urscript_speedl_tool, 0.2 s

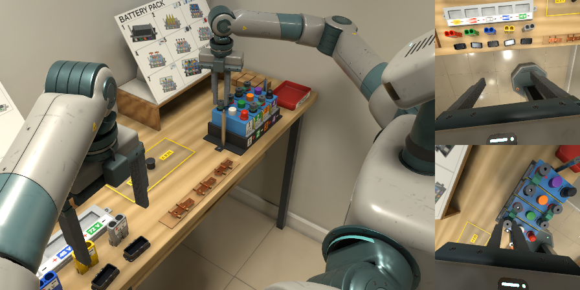R 13 669 1080, 0 100 0, 98 0 -20, 23. L -169 511 431, 0 100 0, 53 0 85, 128. Base. Camera 803, 0 62 79, 100 0 0

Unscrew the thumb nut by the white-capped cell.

speedl(in_tool([0.000, 0.000, 0.000, 0.03, 0.01, -2.08]), a=5) # right
rq_move(255) # right
speedl(in_tool([0.000, 0.000, 0.000, 0.00, 0.00, 0.00]), a=5) # left
rq_move(0) # left
set_base([0.000, 0.000, 0.00])
